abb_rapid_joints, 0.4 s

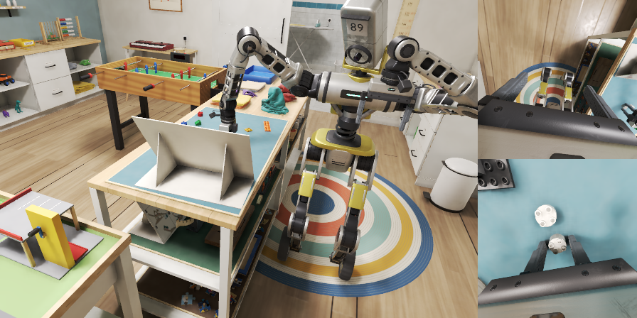R joints 141 39 120 121 64 20 -42, 145 -514 26, 0 0 -100, -100 -6 0, 44. L joints 107 22 -70 91 -72 115 -103, 398 67 347, 0 0 -100, 0 -100 0, 110. Torso joints 354. Base. Camera 1310 -65 667, -82 -27 -50, -34 94 5
T_ROB_R: MoveAbsJ [141.1,38.8,120.0,120.8,64.0,19.6,-41.8], vmax, fine, tool0;
T_ROB_R: g_MoveTo 43.5;
T_ROB_L: MoveAbsJ [107.0,21.5,-70.0,91.2,-71.9,115.0,-103.5], vmax, fine, tool0;
T_ROB_L: g_MoveTo 110.0;
Set_torso [354.4];
Set_base [0.0,0.0,0.0];

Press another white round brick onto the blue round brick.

T_ROB_R: MoveAbsJ [141.1,38.8,120.0,120.8,64.0,19.5,-41.8], vmax, fine, tool0;
T_ROB_R: g_MoveTo 0.0;
Set_base [-0.1,0.0,0.0];
